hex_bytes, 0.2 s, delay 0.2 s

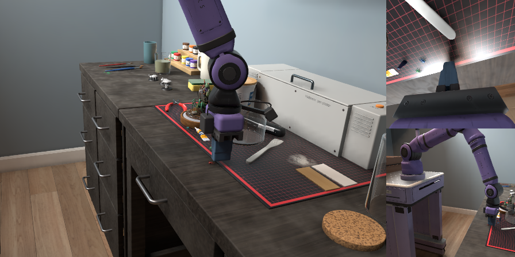R 79 339 736, 1 100 0, 28 0 -96, 0. Camera 358, 2 36 93, 100 -5 0

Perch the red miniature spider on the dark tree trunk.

7938037EA81A7EF7ACC6C
